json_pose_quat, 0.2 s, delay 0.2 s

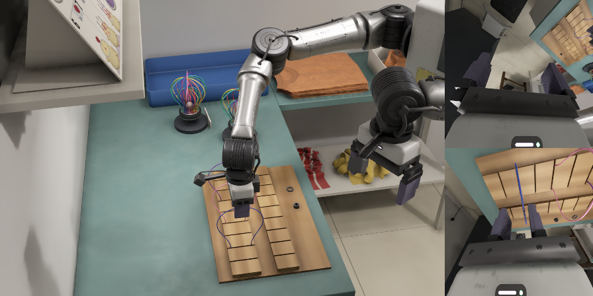R 640 -177 987, 0 0 -100, -47 -88 0, 33. L 620 213 1327, 0 0 -100, 0 -100 0, 94. Base. Camera 1278 666 1976, -46 -65 -60, -80 59 -3
{"right": {"position": [0.640, -0.177, 0.987], "rotation": [0.001, 0.970, -0.245, 0.000], "gripper": 0.033}, "left": {"position": [0.620, 0.213, 1.327], "rotation": [0.000, -1.000, 0.000, 0.000], "gripper": 0.094}, "base": [0.000, 0.000, 0.000]}

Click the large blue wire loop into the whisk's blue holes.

{"right": {"position": [0.639, -0.177, 0.987], "gripper": 0.000}}
